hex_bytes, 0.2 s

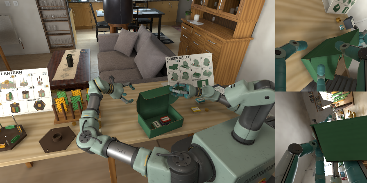R 216 587 895, -99 -10 -2, -5 67 -74, 0, tips 0 -9 147, 7 6 146, -7 0 146. L -43 596 856, 64 57 51, 47 -82 32, 63, tips 0 40 146, 35 -20 147, -34 -20 147. Base. Camera 1605, 1 56 83, 100 -1 0

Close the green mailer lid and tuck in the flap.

7997AA80278B8F3A81FFF8008008008037F17FF8008008008008008008008008008D2800800800800800800800800800800800800
